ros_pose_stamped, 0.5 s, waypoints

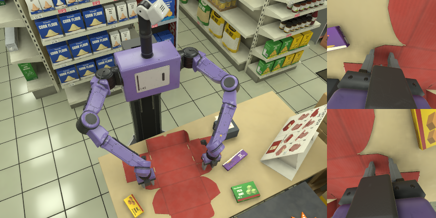R 541 -185 816, 0 7 -100, -6 -100 -7, 41. L 561 169 816, -1 -7 -100, -5 -100 7, 41. Base. Camera 1141 -296 2181, -60 21 -77, 35 94 -1
right_pose: {position: {x: 0.5408, y: -0.1849, z: 0.8157}, orientation: {x: -0.999, y: 0.030, z: -0.001, w: 0.037}}
right_gripper: {position: 0.0413}
left_pose: {position: {x: 0.5611, y: 0.1691, z: 0.8158}, orientation: {x: 0.999, y: -0.028, z: -0.006, w: 0.035}}
left_gripper: {position: 0.0412}
base: {forward: 0.0000, left: 0.0000, turn_left: 0.000}

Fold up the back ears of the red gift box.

right_pose: {position: {x: 0.5425, y: -0.1538, z: 0.8657}, orientation: {x: -0.998, y: 0.030, z: -0.002, w: 0.050}}
right_gripper: {position: 0.0395}
left_pose: {position: {x: 0.5588, y: 0.1380, z: 0.8655}, orientation: {x: 0.998, y: -0.027, z: -0.005, w: 0.049}}
left_gripper: {position: 0.0395}
